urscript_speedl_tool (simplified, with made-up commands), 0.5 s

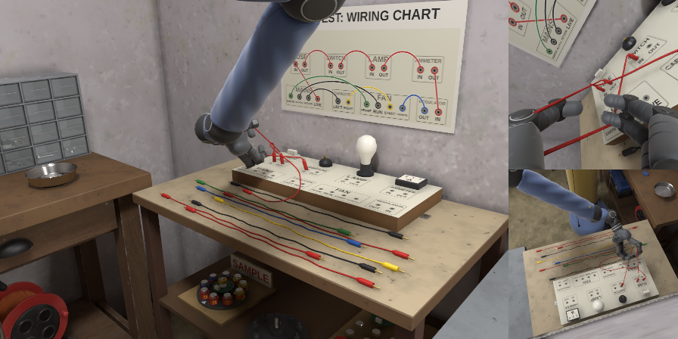R -11 356 1312, 43 38 82, 26 82 -52, 29, tips 0 -27 159, 15 25 160, -15 24 160. Base. Camera 496, -1 32 95, 100 4 0

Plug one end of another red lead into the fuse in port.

speedl(in_tool([0.004, 0.005, 0.004, 0.00, 0.00, 0.00]), a=5)
rq_move(192)
set_thumb([0.000, 0.000, 0.000])
set_index([0.000, 0.000, 0.000])
set_middle([0.000, 0.000, -0.002])
set_base([-0.001, -0.001, -0.003])
